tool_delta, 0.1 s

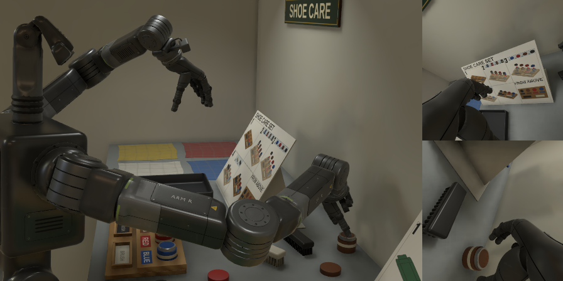R 337 529 1163, 45 89 3, -6 0 100, 66, tips 15 6 125, 23 87 125, 6 88 126, -10 40 66, -21 39 60. L -51 249 1329, 0 100 0, -78 0 -63, 96, tips 15 12 123, 21 -106 124, 4 -106 125, -13 -107 122, -28 -104 102. Base. Camera 602, 0 25 97, 100 0 0

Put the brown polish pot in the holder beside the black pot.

R503502516500500500499t500500500i500500500m500500500r500500500l500500500 L500500500 B500500500
